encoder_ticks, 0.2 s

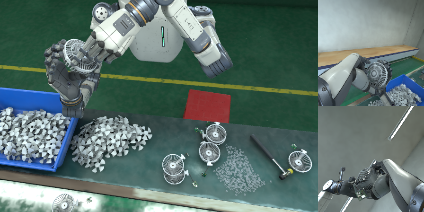R joints 44 15 -15 87 10 57 87, 430 -112 579, -13 76 64, -1 -64 76, 78, tips 16 2 125, 21 95 125, 3 95 125, -14 89 122, -28 91 108. L joints 101 14 -37 95 65 -86 76, 428 -85 601, 11 -74 -66, -94 13 -31, 59, tips 15 3 124, 15 -99 126, 6 -44 75, -10 -40 66, -21 -40 59. Torso joints 562. Camera 797 164 1006, -50 -12 -86, -14 99 -5
2554,2213,1875,3035,2156,2700,3038,78,16,2,125,21,95,125,3,95,125,-14,89,122,-28,91,108,3195,2202,1625,3127,2791,1071,2913,59,15,3,124,15,-99,126,6,-44,75,-10,-40,66,-21,-40,59,562

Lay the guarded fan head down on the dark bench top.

2555,2212,1875,3033,2156,2701,3037,63,19,59,110,20,63,123,4,78,124,-13,83,122,-28,92,109,3196,2202,1625,3127,2791,1071,2913,68,17,10,123,15,-104,124,6,-43,75,-10,-40,66,-21,-39,59,562
